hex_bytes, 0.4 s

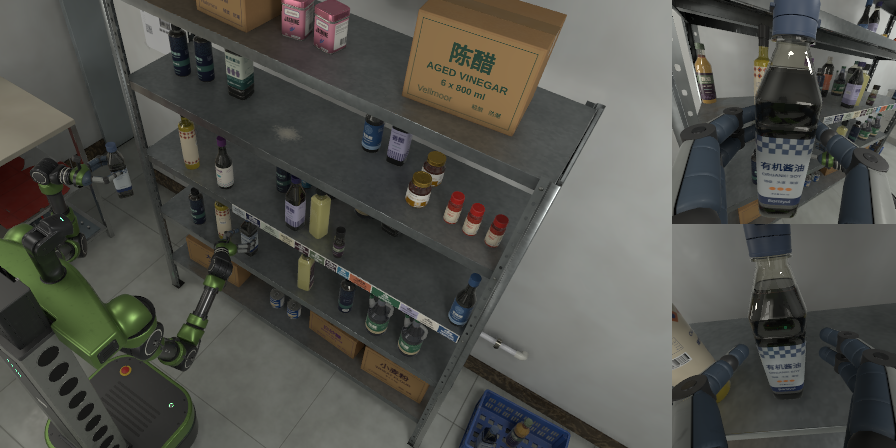R -250 1714 1446, 55 25 79, 82 0 -57, 78, tips 0 -48 145, 12 47 147, -12 47 147. L -693 1339 1427, 88 0 47, 47 0 -88, 51, tips 0 36 145, 12 -32 146, -12 -32 146. Base. Camera 2442, 6 74 67, 100 -8 0

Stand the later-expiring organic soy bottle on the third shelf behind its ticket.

83F7FC8CA800800800614800800800800800800800800800800800800800800800B69800800800800800800800800800800800800
